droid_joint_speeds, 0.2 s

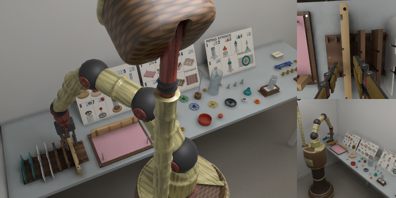R joints -8 36 36 73 0 34 33, 659 86 107, 0 0 -100, 42 91 0, 32. Torso joints 423. Base. Camera -242 515 1317, 46 -55 -69, -77 -64 0

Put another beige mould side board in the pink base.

[0.00, 0.01, -0.01, -0.01, -0.01, 0.02, 0.01, 0.75, 0.000, 0.000, 0.000, 0.00]
